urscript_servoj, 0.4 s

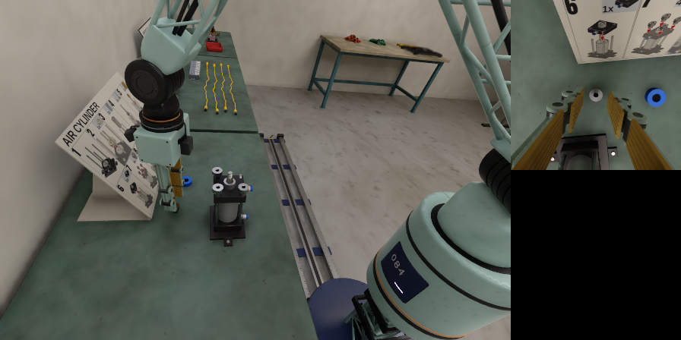R joints 18 44 104 0 32 -4, 759 -239 905, 0 0 -100, -24 -97 0, 45. Torso joints 157. Camera 660 254 1433, -19 -74 -64, -98 14 12
servoj([0.3171, 0.7688, 1.8223, 0.0033, 0.5545, -0.0751])
rq_move(191)
set_torso([0.157])

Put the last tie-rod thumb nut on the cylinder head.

servoj([0.3169, 0.7957, 1.8267, 0.0033, 0.5224, -0.0741])
